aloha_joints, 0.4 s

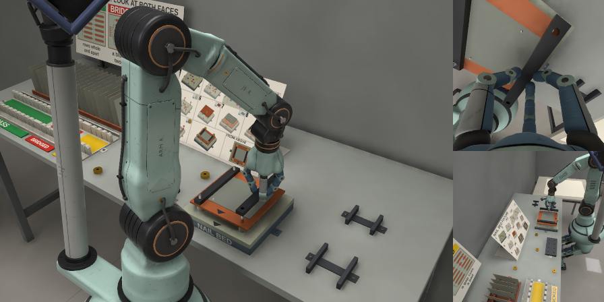R joints 16 -7 134 11 45 67, 276 -55 120, 1 9 -100, -1 -100 -9, 20, tips 0 -22 147, 11 11 144, -12 11 144. Torso joints 179. Base. Camera -471 -532 853, 65 51 -56, 60 -80 -4
[0.272, -0.128, 2.334, 0.199, 0.780, 1.165, 0.14, 0.000, -0.022, 0.147, 0.011, 0.011, 0.144, -0.012, 0.011, 0.144, 0.179, 0.000, 0.000, 0.000]

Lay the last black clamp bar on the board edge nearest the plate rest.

[0.272, -0.118, 2.335, 0.202, 0.775, 1.163, 0.04, 0.000, -0.008, 0.141, 0.005, 0.002, 0.140, -0.005, 0.003, 0.140, 0.179, 0.000, 0.000, 0.000]
